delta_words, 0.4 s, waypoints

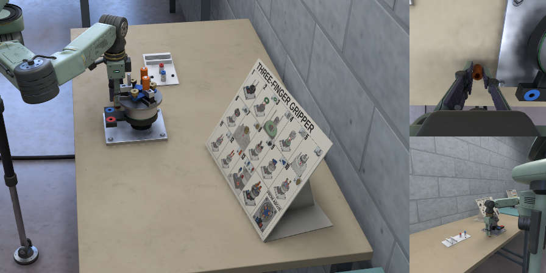R -245 1106 1749, 0 100 0, 19 0 -98, 20. Base. Camera 1139, 1 58 81, 100 -3 0

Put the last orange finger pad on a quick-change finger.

R right 3 up 150 near 6 tipaway 0 close 1 B500500500
